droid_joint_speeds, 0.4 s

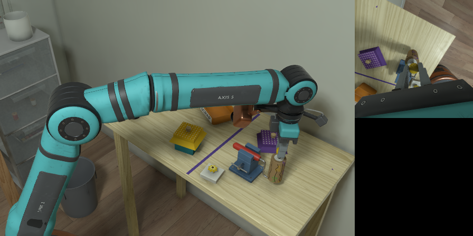R joints 23 20 74 0 86 -163, 800 -314 161, 0 0 -100, -64 -77 0, 23. Camera 120 -799 902, 43 65 -62, 83 -56 -1

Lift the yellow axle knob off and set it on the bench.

[0.22, -0.10, 0.25, 0.00, -0.14, -0.13, 0.87]
